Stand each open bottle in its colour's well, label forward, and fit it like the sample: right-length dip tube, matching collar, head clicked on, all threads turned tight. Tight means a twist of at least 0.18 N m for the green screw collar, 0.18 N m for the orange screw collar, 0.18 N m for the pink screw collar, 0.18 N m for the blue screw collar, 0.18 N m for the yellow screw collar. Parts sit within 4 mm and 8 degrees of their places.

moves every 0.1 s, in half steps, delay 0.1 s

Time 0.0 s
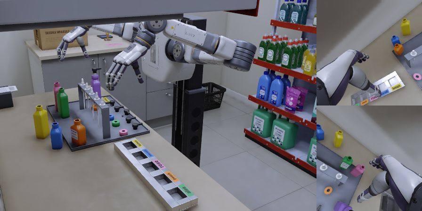C524 R404603613500600500413500450096t515488623i521606624m504606625r487607622l472604602e393571701 L474597511500600500587500550096t515512623i521394624m504394625r487393622l472396602e572577529

hold
R500494500 L500494500
R500480500e500482500 L500482500e500480500
R500464500e500464500 L500464500e500464500
R500450500e500452500 L500450500e500450500
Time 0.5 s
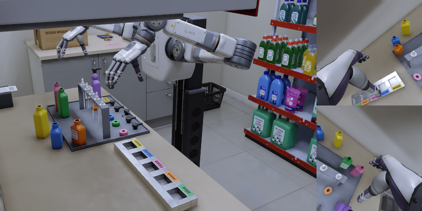C524 R404599613500600500413500450096t515488623i521606624m504606625r487607622l472604602e393568701 L473593511500600500587500550096t515512623i521394624m504394625r487393622l472396602e573573530

R501446502e502450499 L500444500e500444503
R500450500e502452499 L500448500e500450503
R500458500e500458500 L500458500e500458500
R499466498e498462501 L500466500e500466497
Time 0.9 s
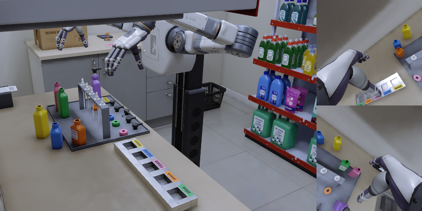C524 R404588613500600500413500450096t515488623i521606624m504606625r487607622l472604602e393558701 L474583511500600500586500550096t515512623i521394624m504394625r487393622l472396602e572563530

R500476500e498468501 L500476500e500478497
hold
hold
hold
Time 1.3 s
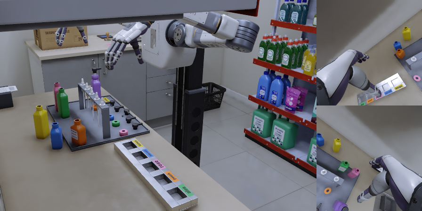C524 R404586613500600500413500450096t515488623i521606624m504606625r487607622l472604602e393554701 L474580511500600500587500550096t515512623i521394624m504394625r487393622l472396602e572560529

hold
R500498500
B500503499
B500515494
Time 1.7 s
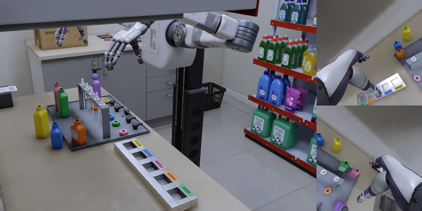C524 R404585613500600500413500450096t515488623i521606624m504606625r487607622l472604602e393554701 L474580511500600500587500550096t515512623i521394624m504394625r487393622l472396602e573560529

B500531488
B499545482
B499551480
B499548482
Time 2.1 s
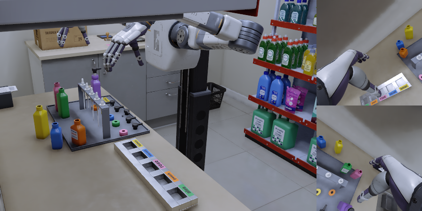C524 R410585605500600500411500454096t515488623i521606624m504606625r487607622l472604602e403554693 L475580499500600500589500546096t515512623i521394624m504394625r487393622l472396602e575560513

B498536486
B498519492
hold
hold
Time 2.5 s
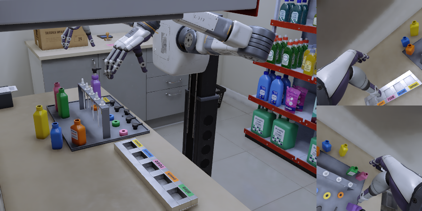C524 R415585598500600500410500456096t515488623i521606624m504606625r487607622l472604602e410554687 L477580491500600500590500544096t515512623i521394624m504394625r487393622l472396602e576560503

hold
hold
hold
hold
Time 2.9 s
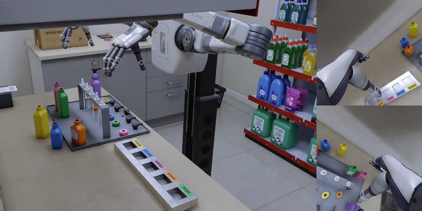C524 R414585599500600500410500456096t515488623i521606624m504606625r487607622l472604602e410554688 L476580492500600500590500544096t515512623i521394624m504394625r487393622l472396602e576560504

hold
hold
hold
hold
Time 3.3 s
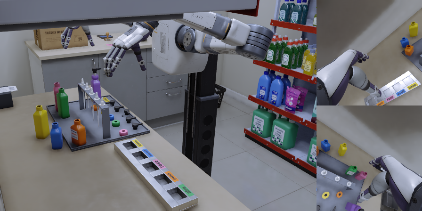C524 R414585600500600500410500456096t515488623i521606624m504606625r487607622l472604602e410554688 L476580493500600500590500544096t515512623i521394624m504394625r487393622l472396602e576560504

R488500523
R475500554
R460500582
R454500596
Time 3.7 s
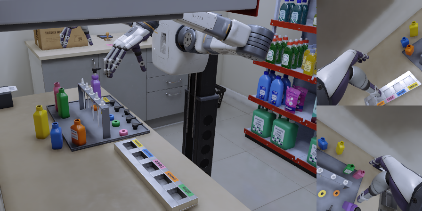C524 R410585609500600500410500456096t515488623i521606624m504606625r487607622l472604602e411556699 L476580492500600500590500544096t515512623i521394624m504394625r487393622l472396602e576560504

R452500600
R452500597
R454500596
R454500596
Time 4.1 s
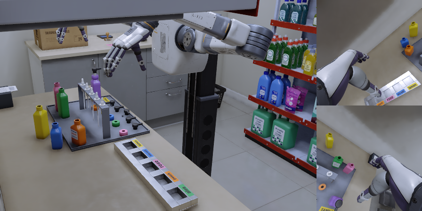C524 R400585629500600500410500456096t515488623i521606624m504606625r487607622l472604602e417562720 L476580492500600500590500544096t515512623i521394624m504394625r487393622l472396602e576560504

R452500597
R451500599
R452500597
R452500597
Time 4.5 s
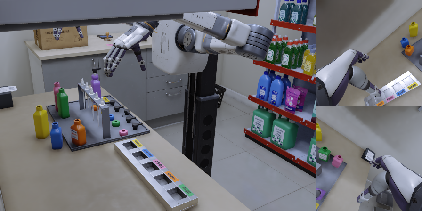C524 R390586649500600500410500456096t515488623i521606624m504606625r487607622l472604602e428567737 L476580492500600500590500544096t515512623i521394624m504394625r487393622l472396602e576560504

R454500596
R452500600
R452500597
R454500593
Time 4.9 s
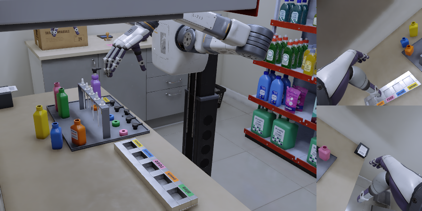C524 R379586672500600500410500456096t515488623i521606624m504606625r487607622l472604602e438571747 L476580492500600500590500544096t515512623i521394624m504394625r487393622l472396602e576560504

R462500578
R473500558
R485500529
hold
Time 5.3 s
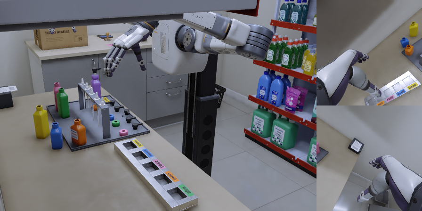C524 R374586682500600500410500456096t515488623i521606624m504606625r487607622l472604602e444572751 L476580492500600500590500544096t515512623i521394624m504394625r487393622l472396602e576560504

hold
hold
R500500500
L500500500
L500504497503502500500
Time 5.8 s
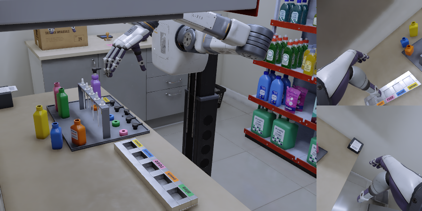C524 R374586682500600500410500456096t515488623i521606624m504606625r487607622l472604602e443572751 L476580492500600500590500544096t515512623i521394624m504394625r487393622l472396602e576560504

L503510495504502502500e502514499
L503514492507504502500
L501518492507506502500e502528496
L498524491510508502500e495530494
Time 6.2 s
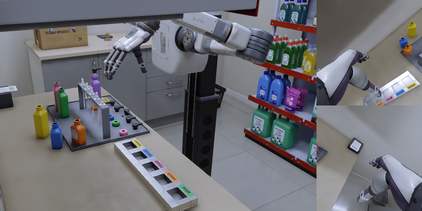C524 R374585682500600500410500456096t515488623i521606624m504606625r487607622l472604602e443572751 L477583491499600504591499541096t515512623i521394624m504394625r487393622l472396602e576564503

L496530493511510504500e498536494
L490532495511514504500e492542494
L483534499512518505500e486546491
Re502498499 L477540504514520504500e477548488
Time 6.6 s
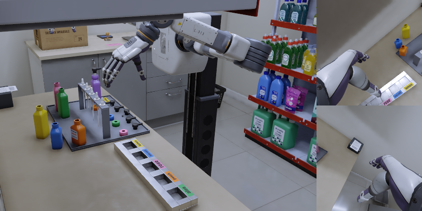C524 R374585682500600500410500456096t515488623i521606624m504606625r487607622l472604602e443572751 L475589491497599513595499532096t515512623i521394624m504394625r487393622l472396602e575572502

L467540510514524507500e470550487
L455536518512528508500e461546486
Re501496502 L446534526509532508500e450542482
L439530534507534508500e439536484
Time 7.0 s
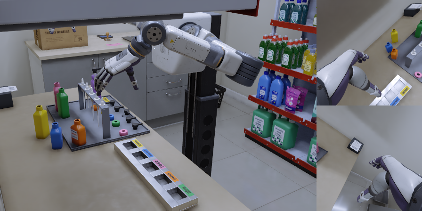C524 R374586682500600500410500456096t515488623i521606624m504606625r487607622l472604602e443572751 L466597494496597522599501513096t515512623i521394624m504394625r487393622l472396602e567582499

L435526541505536506500e434526485
L432520546504538507500e430516487
L430512550499538508500e427508489
L428508554495538507500e423498490
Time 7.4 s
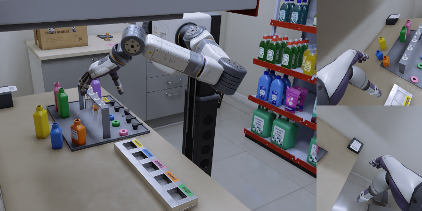C524 R374586682500600500410500456096t515488623i521606624m504606625r487607622l472604602e444571751 L452601503498597525599506486096t515512623i521394624m504394625r487393622l472396602e552586496

L431502555492538507500e423488493
L434496555490538506500e425482496
L441494554488536505500e432470498
L447492549487532503500e435464501
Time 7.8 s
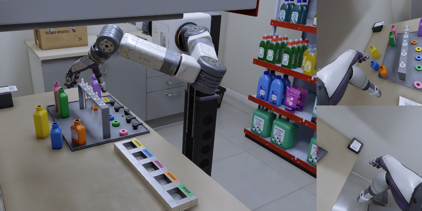C524 R374586682500600500410500456096t515488623i521606624m504606625r487607622l472604602e444571751 L437601516500598517590507457096t515512623i521394624m504394625r487393622l472396602e536582495

L453488541485528505500e444464503
L459488535485526505500e449464505
Re502500499 L467488529486522502500e457462505
L473486524486518502500e464460507
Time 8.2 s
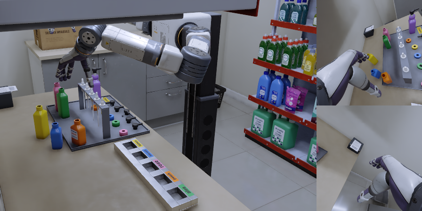C524 R374586682500600500410500456096t515488623i521606624m504606625r487607622l472604602e444571751 L429598522501600507581504441096t515512623i521394624m504394625r487393622l472396602e525574496

L479488518489516502500e474468507
L483492514490512501500e481476506
L489494509493508501500e485482505
L493496504496504501500
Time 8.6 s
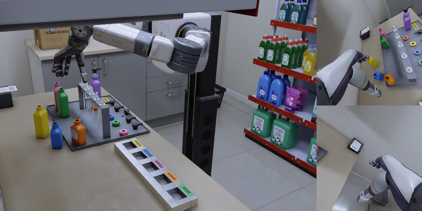C524 R374585682500600500410500456096t515488623i521606624m504606625r487607622l472604602e444571751 L426597525500600501576500435096t515512623i521394624m504394625r487393622l472396602e521569497

hold
hold
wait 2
Li501500500r500505501
Lm501500500r500528499l501515506
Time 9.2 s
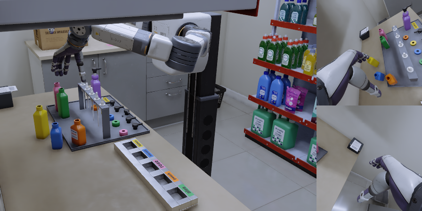C524 R374585682500600500410500456096t515488623i521606624m504606625r487607622l472604602e444571751 L426596525500600500576500435096t515512623i521394624m504394625r487394622l472396602e520568498

Li502500500m502500500r501560478l505546502
Lr502557452l507562477
Lr505531448l505545454
Ll503516459
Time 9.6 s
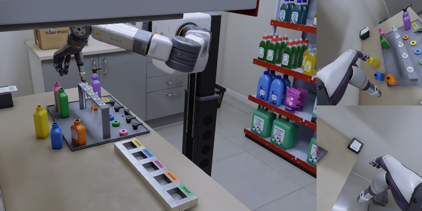C524 R374586682500600500410500456096t515488623i521606624m504606625r487607622l472604602e444571751 L426596525500600500576500435096t515512623i523395624m506394625r490460577l478461581e520569498

Ll501501482
Ll500499494
L498512501t500491501i500512501m500509500l501500497
L500540503t500488501i500514501m500512500
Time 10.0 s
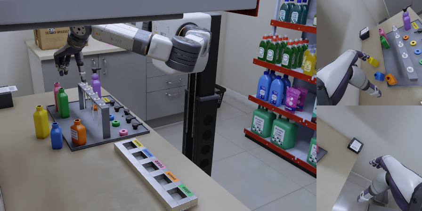C524 R374586682500600500410500456096t515488623i521606624m504606625r487607622l472604602e444571751 L426598525500600500576500435091t515507624i523403626m506399625r490460566l479461560e520569498

L501572502t500493501i501506500m500512500
L500596500t500495500i501503500m500505500
L499608498t500495500i500502500m500501500e513536497
L500614500500502500500t501481501i499510501m500506500r500500498l500499498e507536499
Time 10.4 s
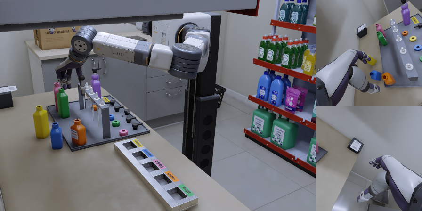C524 R374585682500600500410500456096t515488623i521606624m504606625r487607622l472604602e444571751 L426615525500600500576500435077t515499624i524408625m506407625r490460566l479461560e522576497

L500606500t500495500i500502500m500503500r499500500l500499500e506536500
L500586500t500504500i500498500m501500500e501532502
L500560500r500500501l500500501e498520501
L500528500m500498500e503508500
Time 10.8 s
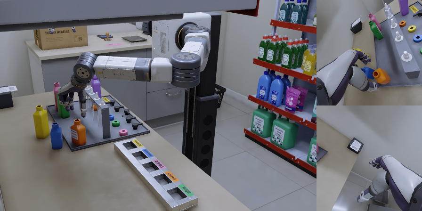C524 R374586682500600500410500456096t515488623i521606624m504606625r487607622l472604602e444571751 L426634525500600500575500434074t515498625i524409626m507409625r490460566l479461560e522582497

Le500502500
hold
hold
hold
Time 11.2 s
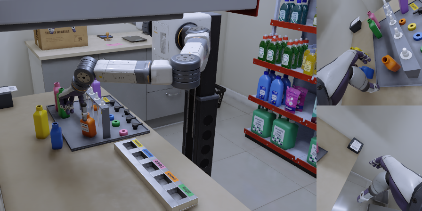C524 R374586682500600500410500456096t515488623i521606624m504606625r487607622l472604602e444571751 L426634525500600500575500434075t515498625i524409626m506408625r490460566l479461560e523582497

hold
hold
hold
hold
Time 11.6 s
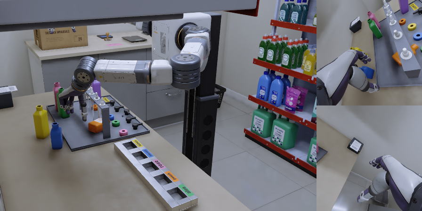C524 R374585682500600500410500456096t515488623i521606624m504606625r487607622l472604602e444571751 L426634525500600500575500434075t515498625i524409626m506408625r490460566l479461560e523582497

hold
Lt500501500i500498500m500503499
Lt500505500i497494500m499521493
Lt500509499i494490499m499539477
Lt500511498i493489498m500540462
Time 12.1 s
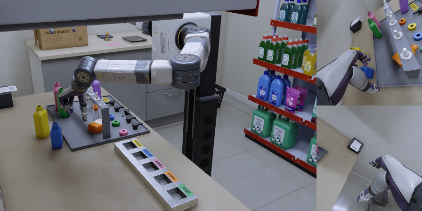C524 R374586682500600500410500456096t515488623i521606624m504606625r487607622l472604602e444571751 L426634525500600500575500434072t515503625i520402626m505432616r490460566l479461560e523582497

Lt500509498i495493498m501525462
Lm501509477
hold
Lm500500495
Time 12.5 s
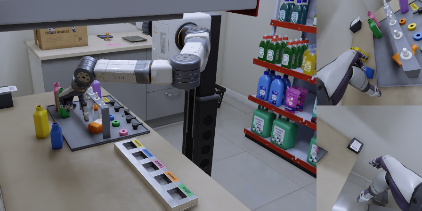C524 R374586682500600500410500456096t515488623i521606624m504606625r487607622l472604602e444571751 L426634525500600500575500434071t515512623i516395624m506457578r490460566l479461560e523582497

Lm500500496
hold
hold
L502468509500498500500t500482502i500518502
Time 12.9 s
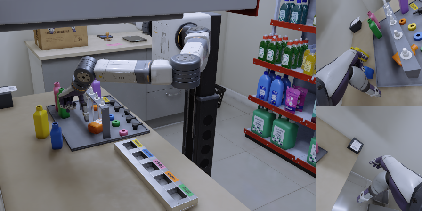C524 R374586682500600500410500456096t515488623i521606624m504606625r487607622l472604602e444571751 L426634525500600500575500434072t515512623i515395624m506456575r490460566l479461560e523582497

L506436522
L513410539498496501500t500485501i500515501
L523414557497494500500t500489500i500511500
L536430578500492500500t500488500i500511500
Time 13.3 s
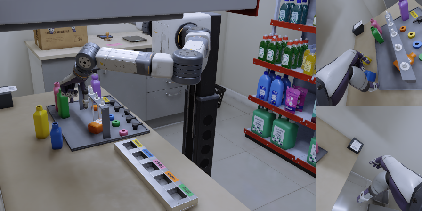C524 R374586682500600500410500456096t515488623i521606624m504606625r487607622l472604602e444571751 L429616534500600499578500437038t515491625i515418626m506457575r490460566l479461560e524577496

L546458593502492499500t500493500i500506500e519470497
L553480600502492499500t501485498i501513498m500500498r500500499l500500499e514476498
L557492602500492500500t500499500i500504500m500500499r499500500l501500500
L558500606500492500500t499498500i499501500m500500501r500500501
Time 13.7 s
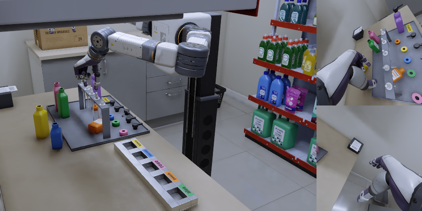C524 R374586682500600500410500456096t515488623i521606624m504606625r487607622l472604602e444571751 L439613552500600499581500441022t516479624i516428625m506457573r490460566l479461559e527572496

L555504603500492500500m500500501r500500501
L553520597500494500500t500499500
L548540586497494503500
L534566561494496505500
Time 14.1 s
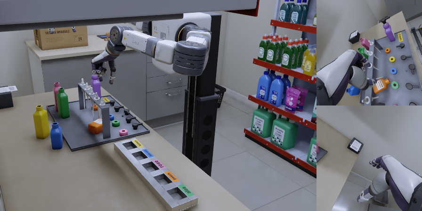C524 R374586682500600500410500456096t515488623i521606624m504606625r487607622l472604602e444571751 L449616572499600498583500445025t515481624i515426625m506457574r490460566l479461560e524572497

L520584535490498506500
L510594512490498506500e484542506
Re500500500 L505594503487498509500e487544506
L502580496481500514500
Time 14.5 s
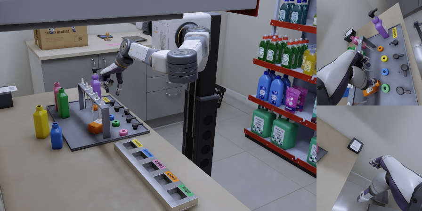C524 R374586682500600500410500456096t515488623i521606624m504606625r487607622l472604602e444571751 L453637576493599488584500446025t515481624i515426625m506457574r490460566l479461560e520580498

L499562490473500518500
L495542485469500519500
L496532483467500520500
L494528481466500522500
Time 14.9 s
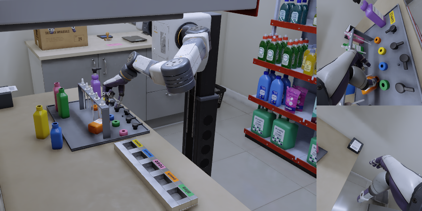C524 R374586682500600500410500456096t515488623i521606624m504606625r487607622l472604602e444571751 L451645572479592467584500446025t515481624i515426625m506457574r490460566l479461560e516588500

L494528481467500520500
L494526484470500521500
L495522485473500518500e484526512
L498514491484500512500
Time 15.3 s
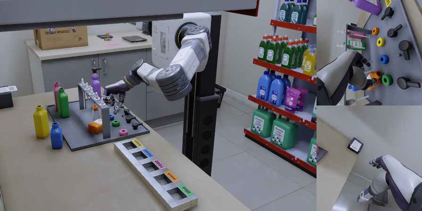C524 R374586682500600500410500456096t515488623i521606624m504606625r487607622l472604602e444571751 L450650569469582451584500446025t515481624i515426625m506457574r490460566l479461560e513595502

hold
hold
hold
L496512493494500502500t500494499i500505499r500500499
L493526485488500505500t502478495i503521495m500500498r500500497l500500498
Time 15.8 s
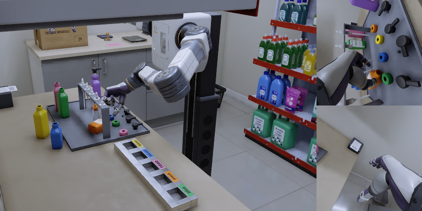C524 R374585682500600500410500456096t515488623i521606624m504606625r487607622l472604602e444571751 L449651568467579448584500446023t515480624i515427625m506457574r490460566l479461560e513596502

L490534482487500506500t501491499i501509499m500500499r500500499l500500499
R500500500 L493532485488500508500t502479494i503520494m500500498r500500498l500500498
L495530491491500508500t499511503i498489503m500500501r500500502l500500501
L498524494494500505500t499514503i498486503
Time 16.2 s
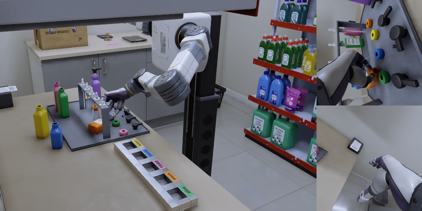C524 R374586682500600500410500456096t515488623i521606624m504606625r487607622l472604602e444571751 L448656565463573442584500446000t516462621i518444622m506457572r490460564l479461558e513600504

L499516496t499519503i497483503m500500502
Lt500509501i499495501
Lt500502500
L500500500t500499500
